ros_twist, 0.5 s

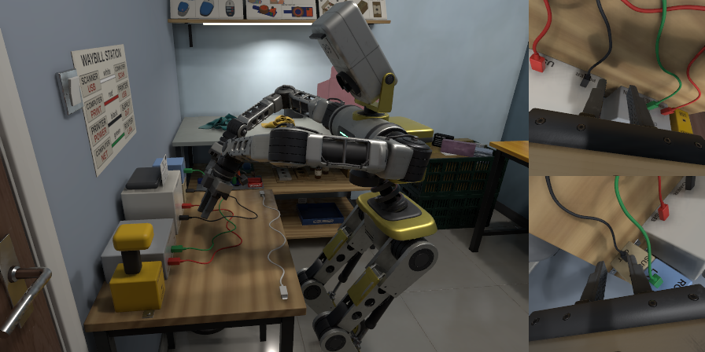R 515 -279 83, 57 27 -77, 37 76 54, 32. L 539 -19 76, 49 10 -87, -21 98 0, 32. Base. Camera 535 922 584, -18 -90 -39, -98 19 0

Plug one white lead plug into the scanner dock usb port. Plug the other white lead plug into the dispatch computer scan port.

right_twist: {linear: {x: -0.141, y: 0.030, z: 0.048}, angular: {x: -0.20, y: 0.25, z: -0.64}}
right_gripper: {position: 0.032}
left_twist: {linear: {x: -0.133, y: 0.163, z: 0.019}, angular: {x: 0.00, y: 0.00, z: 0.65}}
left_gripper: {position: 0.032}
cmd_vel: {linear: {x: 0.000, y: 0.000}, angular: {z: 0.000}}
